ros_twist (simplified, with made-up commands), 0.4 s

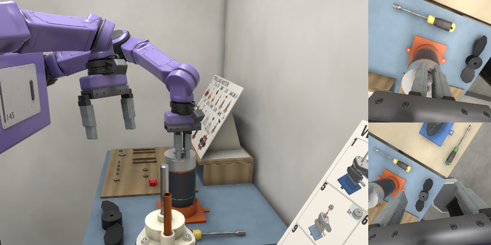R 413 -146 335, 13 -11 -98, -63 -77 0, 94. L 567 17 215, 0 0 -100, -95 -31 0, 15. Base. Camera 598 -827 535, -3 97 -26, 100 3 0

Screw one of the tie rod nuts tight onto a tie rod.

right_twist: {linear: {x: 0.000, y: 0.000, z: 0.000}, angular: {x: 0.00, y: 0.00, z: 0.00}}
right_gripper: {position: 0.094}
left_twist: {linear: {x: 0.009, y: 0.012, z: 0.000}, angular: {x: 0.00, y: 0.00, z: 1.49}}
left_gripper: {position: 0.015}
cmd_vel: {linear: {x: 0.000, y: 0.000}, angular: {z: 0.000}}
